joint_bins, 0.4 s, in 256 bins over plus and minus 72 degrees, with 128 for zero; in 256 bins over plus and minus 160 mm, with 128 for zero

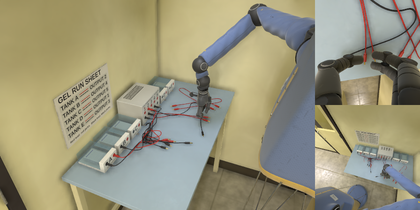R joints 89 58 -124 114 -67 -19 -126, 578 -449 51, -1 -17 -98, 1 -98 17, 17, tips 0 -21 159, 15 19 160, -15 19 160. Torso joints 902. Base. Camera 137 843 1016, 43 -71 -55, -86 -50 -2

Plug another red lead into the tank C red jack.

126 128 128 127 130 127 127 29 128 128 128 128 128 128 128 128 128 129 128 128 128
